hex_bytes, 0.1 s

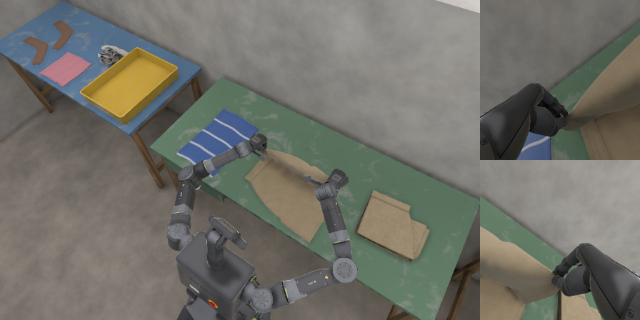R 361 1408 793, 18 95 25, 56 -31 77, 0, tips 16 37 125, 22 49 125, 7 49 125, -12 47 122, -28 49 109. L 41 1505 1070, 18 95 25, -56 31 -77, 0, tips 14 -36 125, 22 -51 126, 4 -49 126, -12 -46 122, -28 -49 109. Base. Camera 2458, -5 83 55, 100 6 0

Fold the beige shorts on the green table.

80770282B7A680A806FFF80080080080080080080080080080080080080080080080388A8138567EE805FFF800800800800800800800800800800800800800800800800800800
